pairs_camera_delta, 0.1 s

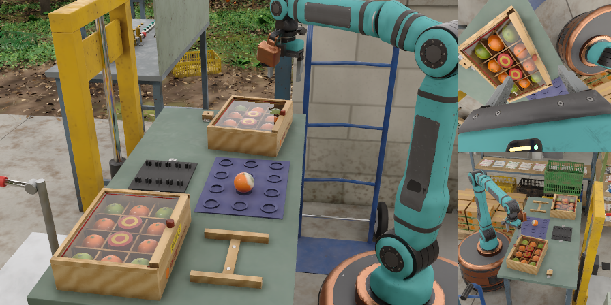R 182 -254 1669, 1 89 46, 86 23 -47, 92. Base. Camera 1570, -2 -89 -46

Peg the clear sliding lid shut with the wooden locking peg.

position x=+0 y=-4 z=-2 rotation rx=+0.0 ry=+0.1 rz=-0.1 grip=+18 | base forward=+0 left=+0 turn_left=+0.0
